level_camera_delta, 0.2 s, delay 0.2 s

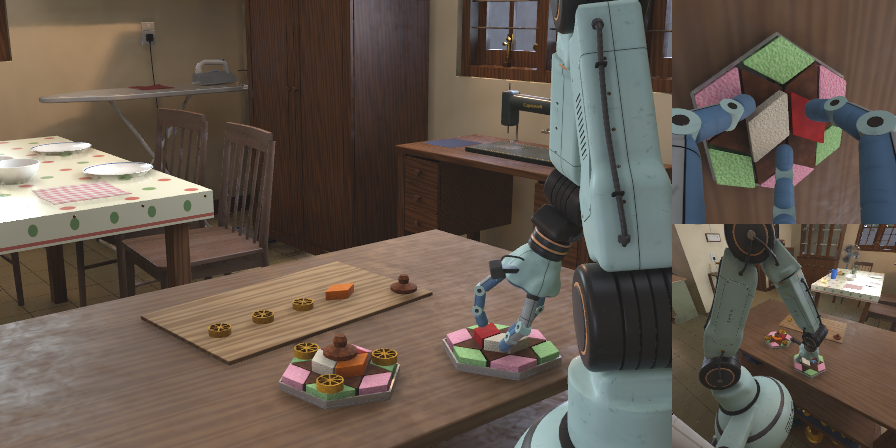R 252 498 1235, -38 91 17, -5 -21 98, 51, tips 0 -36 147, 25 15 145, -31 18 147. Base. Camera 551, 0 25 97, 100 1 0

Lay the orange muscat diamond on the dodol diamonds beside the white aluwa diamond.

R471477536500488495509t500498500i508504501m498501500
